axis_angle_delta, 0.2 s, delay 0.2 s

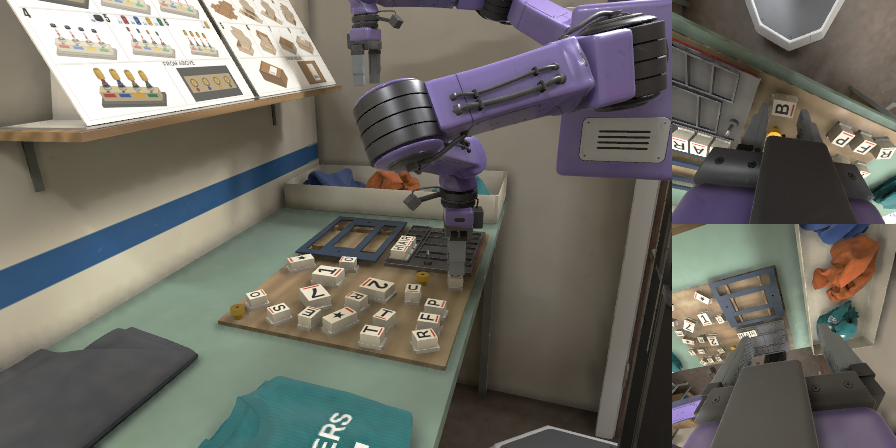R 596 -215 399, 0 0 -100, 0 -100 0, 94. L 291 99 61, 0 0 -100, -28 96 0, 42. Base. Camera 118 952 452, 43 -84 -33, -90 -44 -5

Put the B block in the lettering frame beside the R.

right position: 0.0 0.0 0.0
left position: 0.0 0.0 -2.7; rotation: 0.19 0.85 0.49 0.1
base: 0.0 0.0 0.0
